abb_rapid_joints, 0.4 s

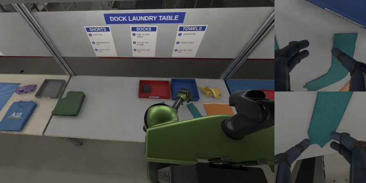R joints 10 -32 129 40 -96 92, 262 -184 92, -1 0 -100, -14 -99 0, 40, tips 0 -29 145, 12 28 146, -12 28 146. L joints -31 19 80 27 -69 136, 532 -106 103, -1 0 -100, 30 -95 0, 45, tips 0 32 146, 12 -31 147, -12 -31 147. Torso joints 712. Base. Camera -112 280 1248, 55 9 -83, 8 -100 -5
T_ROB_R: MoveAbsJ [10.5,-32.5,128.5,40.0,-96.3,92.4], vmax, fine, tool0;
T_ROB_R: g_MoveTo 39.6;
T_ROB_R: Set_thumb [0.0,-29.0,145.4];
T_ROB_R: Set_index [11.5,27.6,146.4];
T_ROB_R: Set_middle [-11.5,27.8,146.3];
T_ROB_L: MoveAbsJ [-31.1,19.2,79.7,26.9,-69.2,136.0], vmax, fine, tool0;
T_ROB_L: g_MoveTo 45.2;
T_ROB_L: Set_thumb [0.0,31.6,145.7];
T_ROB_L: Set_index [11.5,-30.8,146.5];
T_ROB_L: Set_middle [-11.5,-30.7,146.6];
Set_torso [711.9];
Set_base [0.0,0.0,0.0];

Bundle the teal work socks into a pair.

T_ROB_R: MoveAbsJ [10.7,-32.5,123.6,39.7,-92.6,89.0], vmax, fine, tool0;
T_ROB_R: g_MoveTo 24.2;
T_ROB_R: Set_thumb [0.0,-21.6,144.2];
T_ROB_R: Set_index [11.5,22.4,145.8];
T_ROB_R: Set_middle [-11.5,22.6,145.8];
T_ROB_L: MoveAbsJ [-37.0,24.4,69.3,23.7,-61.0,141.2], vmax, fine, tool0;
T_ROB_L: g_MoveTo 30.7;
T_ROB_L: Set_thumb [0.0,24.6,144.7];
T_ROB_L: Set_index [11.5,-24.4,146.0];
T_ROB_L: Set_middle [-11.5,-24.3,146.1];
Set_base [0.0,0.1,0.0];
